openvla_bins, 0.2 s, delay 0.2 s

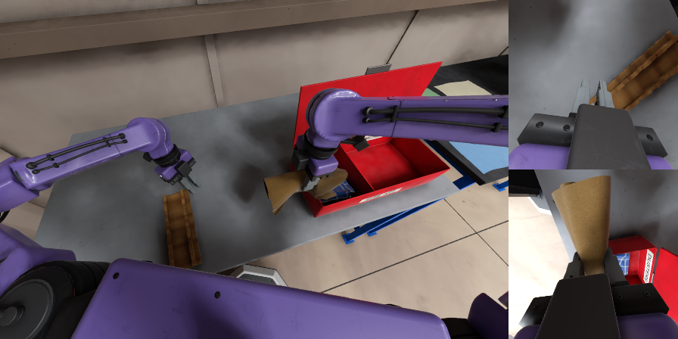R 130 25 474, -1 56 83, -28 -79 54, 36. L -195 56 582, 29 68 68, -52 70 -48, 16. Base. Head 9 56. Camera 601, 0 -56 -83

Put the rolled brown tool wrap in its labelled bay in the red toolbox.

129 127 129 128 128 128 90 128 128 128 128 128 128 42 128 128 128 128 128
